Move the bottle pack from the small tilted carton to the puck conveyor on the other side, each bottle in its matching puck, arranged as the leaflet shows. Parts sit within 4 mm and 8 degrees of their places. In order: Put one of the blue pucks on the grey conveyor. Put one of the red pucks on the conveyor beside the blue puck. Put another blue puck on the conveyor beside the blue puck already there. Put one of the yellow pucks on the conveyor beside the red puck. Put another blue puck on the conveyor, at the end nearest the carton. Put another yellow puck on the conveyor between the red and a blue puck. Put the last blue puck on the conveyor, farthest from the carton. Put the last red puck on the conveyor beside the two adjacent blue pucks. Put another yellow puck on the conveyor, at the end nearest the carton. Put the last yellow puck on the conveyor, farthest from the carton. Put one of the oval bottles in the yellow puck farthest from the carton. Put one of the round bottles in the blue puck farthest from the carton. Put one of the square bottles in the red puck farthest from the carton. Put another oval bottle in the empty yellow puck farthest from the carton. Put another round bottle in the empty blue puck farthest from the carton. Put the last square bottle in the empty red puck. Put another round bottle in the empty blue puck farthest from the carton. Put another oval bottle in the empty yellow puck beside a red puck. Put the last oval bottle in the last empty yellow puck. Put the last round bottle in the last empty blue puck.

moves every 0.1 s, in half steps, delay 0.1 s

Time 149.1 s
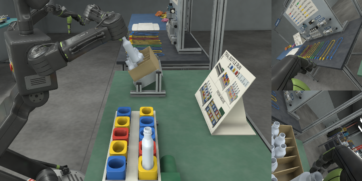C523 R483580618546589498566468568015t515531624i524560626m506561625r490542556l478542551e478550533 L405579697520595523436531429096t515512623i521394624m504394625r487393622l472396602e314579683

R502492389498500509500
R502494389498500509500
R502496389498500509500
R502496389501502508500e484518388
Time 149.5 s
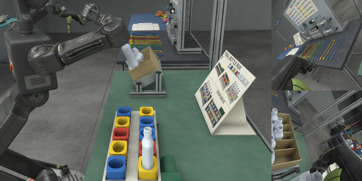C523 R482578594541591498567471569015t515531624i524560626m506561625r490543556l478542551e480552510 L404579697520595523436531429096t515512623i521394624m504394625r487393622l472396602e314579683

R500496388500502510500e475522383
R500496388498500509500e464528385
R502496389498500509500e456536386
R503498390500500510500e444542387
